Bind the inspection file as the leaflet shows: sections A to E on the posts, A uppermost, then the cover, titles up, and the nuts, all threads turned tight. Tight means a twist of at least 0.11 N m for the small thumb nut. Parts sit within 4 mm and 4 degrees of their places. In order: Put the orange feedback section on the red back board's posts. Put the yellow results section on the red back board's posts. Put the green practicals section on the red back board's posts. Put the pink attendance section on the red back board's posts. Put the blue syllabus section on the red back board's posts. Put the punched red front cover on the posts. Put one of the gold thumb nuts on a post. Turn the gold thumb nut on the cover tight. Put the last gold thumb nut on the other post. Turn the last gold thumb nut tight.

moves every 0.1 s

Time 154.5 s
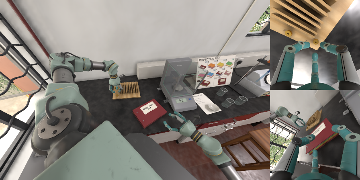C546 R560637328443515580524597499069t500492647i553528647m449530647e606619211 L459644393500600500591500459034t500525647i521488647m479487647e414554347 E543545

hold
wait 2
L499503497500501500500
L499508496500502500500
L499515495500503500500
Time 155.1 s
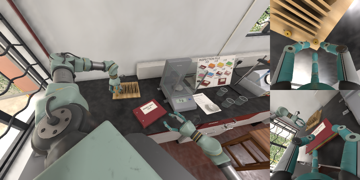C546 R560637328443515580524597499069t500492647i553528647m449530647e606619211 L459645393500600500591500458034t500525647i521488647m479487647e414554348 E543545

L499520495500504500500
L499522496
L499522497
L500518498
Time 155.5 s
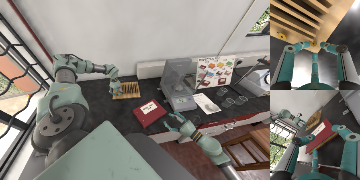C546 R560637328443515580524597499069t500492647i553528647m449530647e606619211 L458652392500600500589500455034t500525647i521488647m479487647e416556349 E543545

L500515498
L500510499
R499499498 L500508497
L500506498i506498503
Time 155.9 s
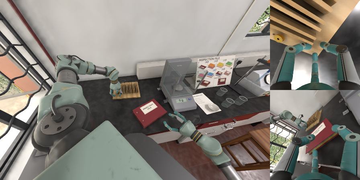C545 R560637328443515580524597499069t500492647i553528647m449530647e606619212 L459655393500600501589500455030t500525647i516489643m479487647e417557350 E543545

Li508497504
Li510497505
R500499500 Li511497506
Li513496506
